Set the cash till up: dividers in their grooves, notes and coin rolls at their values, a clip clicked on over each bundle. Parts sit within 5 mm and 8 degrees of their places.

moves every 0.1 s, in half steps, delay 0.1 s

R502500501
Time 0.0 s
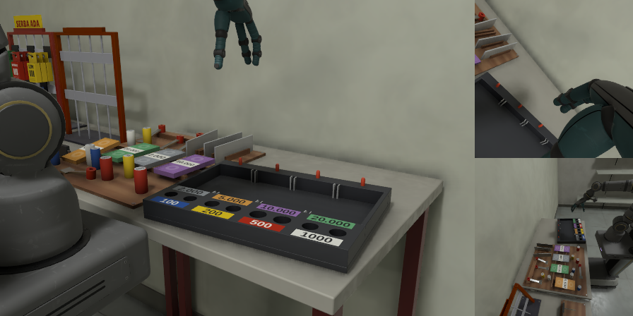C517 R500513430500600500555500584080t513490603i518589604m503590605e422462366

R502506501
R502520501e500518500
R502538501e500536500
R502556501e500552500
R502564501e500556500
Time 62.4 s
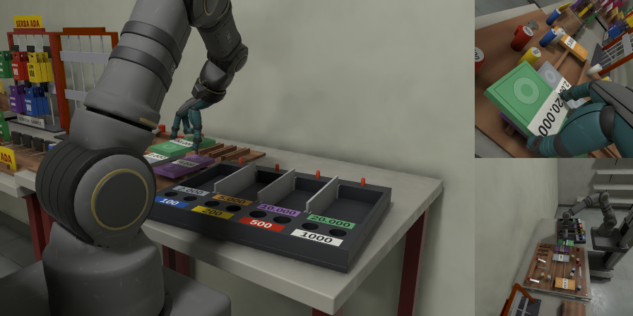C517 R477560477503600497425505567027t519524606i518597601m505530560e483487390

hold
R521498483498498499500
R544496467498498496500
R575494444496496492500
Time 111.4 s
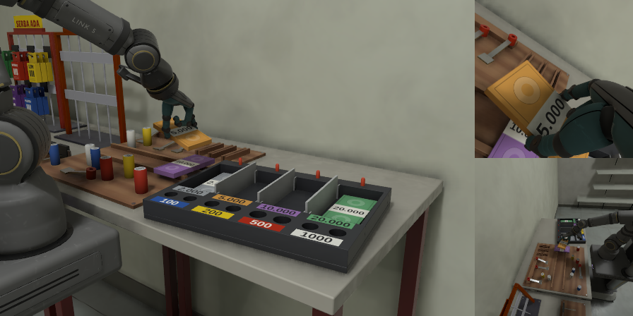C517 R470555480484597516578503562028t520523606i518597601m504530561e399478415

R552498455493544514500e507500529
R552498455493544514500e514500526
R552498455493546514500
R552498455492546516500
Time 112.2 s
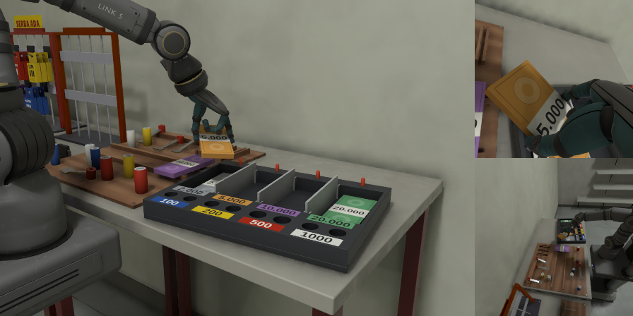C517 R487555465475595517596522514028t520523606i518597601m504530561e408477421

R550498454490544515500
R550500454487544516500
R550502454487544516500
R551504452487544516500
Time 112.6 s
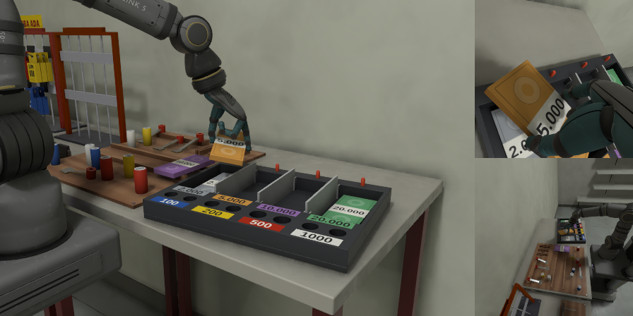C517 R495555457470594517594532488028t520523606i518597601m504530561e419477416

R551508452488544514500
R549516456487542513500
R540526462488534511500
R528532473492524509500
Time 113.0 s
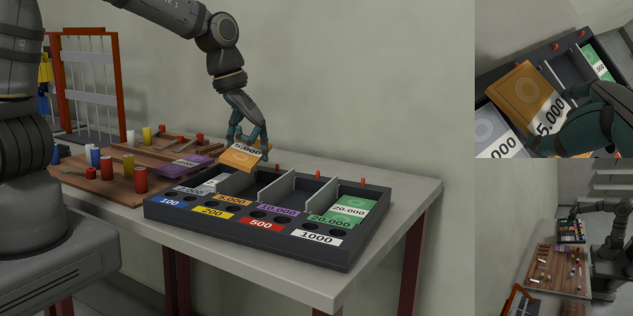C517 R503556449467593518585538463028t520523606i518597601m504530561e433480409

R516524484494514506500
R507514493
hold
hold
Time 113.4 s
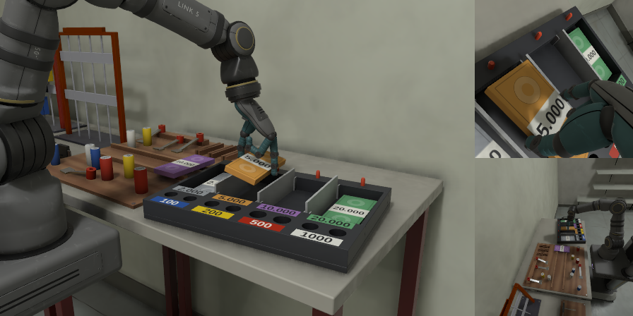C517 R506560447465592518580539455028t520523606i518597601m504530561e437481408

hold
R497508501501498498500
R494518501
R494530501499498497500e506504494
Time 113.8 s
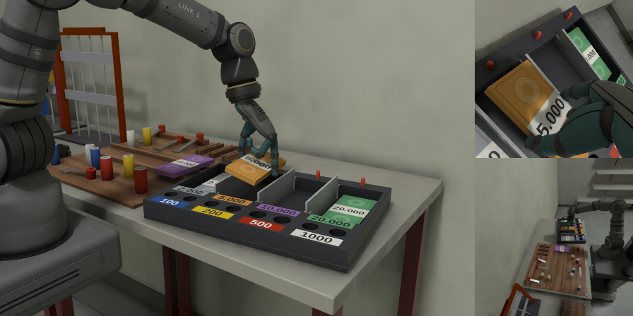C517 R506561447466592518581539455028t520523606i518597601m504530561e437481408

R496538502
R499542502
R501542503
R502538501
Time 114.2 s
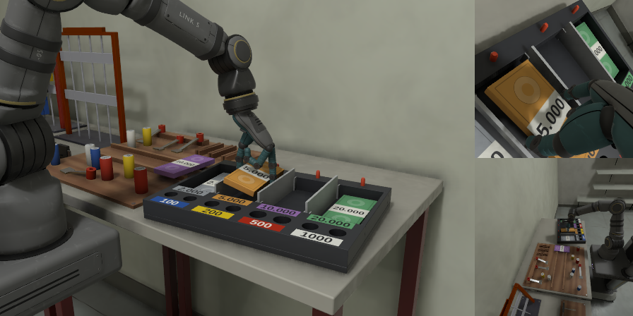C517 R505567447466593517581538455028t520523606i518597601m504530561e440482407

R500532500
R500520500
hold
hold
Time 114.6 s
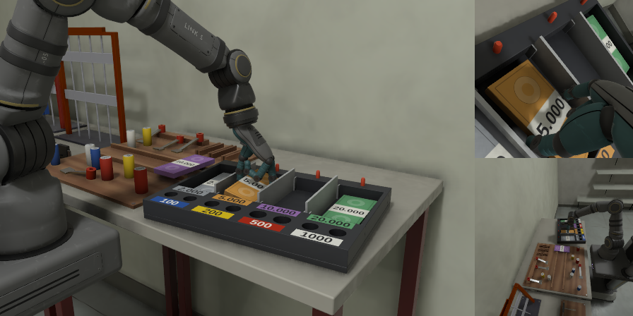C517 R505572447466593517581538456028t520523606i518597601m504530561e442483407

hold
Rt501500500i500504498
Rt502500500i501504498
Rt503500500
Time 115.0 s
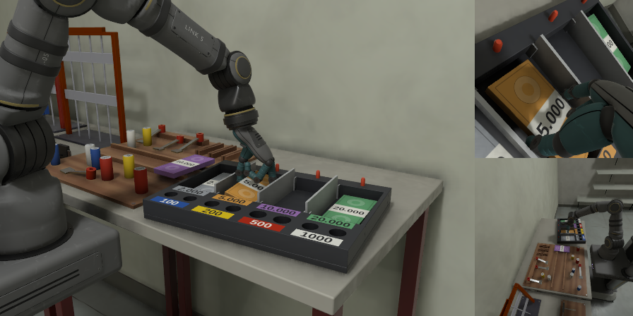C517 R505572447466593517581538455029t521523606i518599600m504530561e442483407

Ri501503498
R502500501t500499500
Rt499500500
Ri500503498
R500500500t499500500
hold
Ri501503498
hold
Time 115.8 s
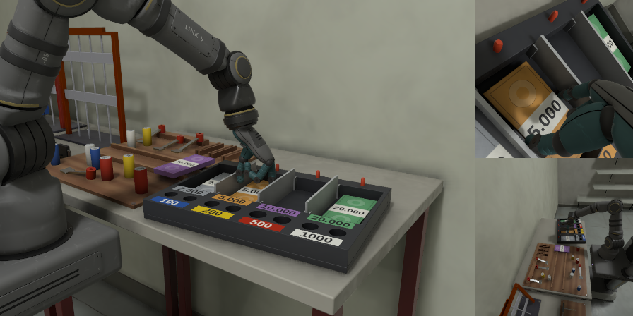C517 R505572447467593517581538455029t522523606i519599600m504530561e442483407

hold
R500476500i500502499
R502448501
R502414501
R497398505i500503498
R480406523498504496500i500505497
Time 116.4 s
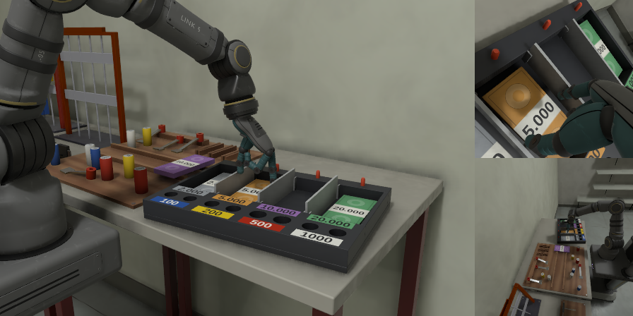C517 R505564447467593517581538455029t522523606i519599600m504530561e436481408

R460430546494506491500
R437466573490508486500i500502499
R422496592487510484500i500499501
R414518601488512482500
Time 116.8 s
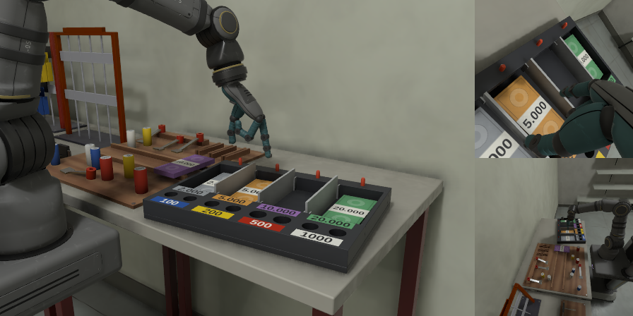C517 R499553455472595515582531452031t521523606i519603597m504530561e427478414

R411530604488512482500e518504519
R413536603489512481500e544512520
R414540604489512481500
R415544602489512481500
